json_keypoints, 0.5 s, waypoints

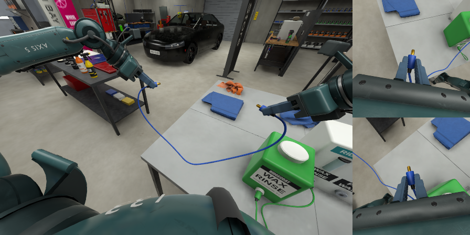R 437 -143 382, 45 45 -77, 70 -71 -1, 17. L 476 247 385, 44 -46 -77, -74 -68 -2, 17. Base. Head 18 42. Camera 108 26 586, 71 23 -67, 31 -95 0
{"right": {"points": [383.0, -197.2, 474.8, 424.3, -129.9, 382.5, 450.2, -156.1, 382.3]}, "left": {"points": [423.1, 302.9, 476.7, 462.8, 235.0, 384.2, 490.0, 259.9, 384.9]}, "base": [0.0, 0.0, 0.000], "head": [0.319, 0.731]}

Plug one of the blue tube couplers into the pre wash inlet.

{"right": {"points": [378.8, -202.0, 477.7, 431.0, -144.9, 385.4, 443.8, -160.3, 385.3]}, "left": {"points": [417.5, 301.2, 480.7, 468.3, 242.9, 388.4, 481.9, 257.8, 388.8]}, "base": [0.0, -0.1, 0.000]}
